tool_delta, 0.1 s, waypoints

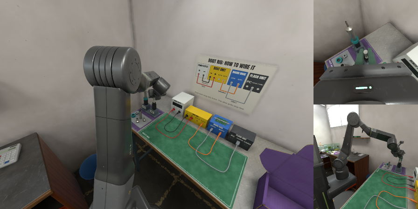R -20 424 727, -21 68 70, 96 0 29, 12. Base. Head -36 34. Camera 587, 0 56 83, 100 0 0

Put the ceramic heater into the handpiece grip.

R498500501500500500488 B500500500 E502499
